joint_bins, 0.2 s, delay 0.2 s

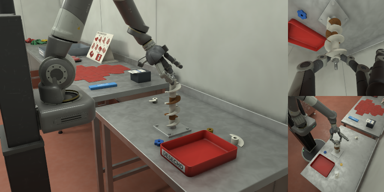R joints 19 18 42 123 -81 54 14, 585 35 268, 43 -38 -82, 73 67 8, 26, tips 0 -27 176, 30 120 161, 0 22 178, -30 120 161. Torso joints 741. Camera -141 -956 610, 47 82 -33, 86 -50 -1

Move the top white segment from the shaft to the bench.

131 122 130 125 138 130 116 18 128 128 128 128 124 130 128 127 128 128 125 130 128
